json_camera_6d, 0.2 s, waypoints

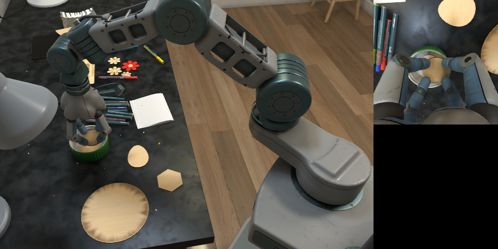R -266 25 924, 0 71 71, -50 61 -61, 38, tips 0 -28 158, 29 0 157, 0 29 158, -29 0 157. Camera 760, 1 -70 -71
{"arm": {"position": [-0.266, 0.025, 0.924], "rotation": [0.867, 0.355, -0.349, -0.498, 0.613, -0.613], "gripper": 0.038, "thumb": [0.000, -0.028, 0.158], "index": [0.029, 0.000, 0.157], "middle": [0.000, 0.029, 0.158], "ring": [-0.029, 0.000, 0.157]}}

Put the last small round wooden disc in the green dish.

{"arm": {"position": [-0.284, 0.020, 0.935], "rotation": [0.866, 0.365, -0.343, -0.501, 0.613, -0.612], "gripper": 0.024, "thumb": [0.000, -0.011, 0.151], "index": [0.006, 0.000, 0.147], "middle": [0.000, 0.004, 0.147], "ring": [-0.006, 0.000, 0.147]}}
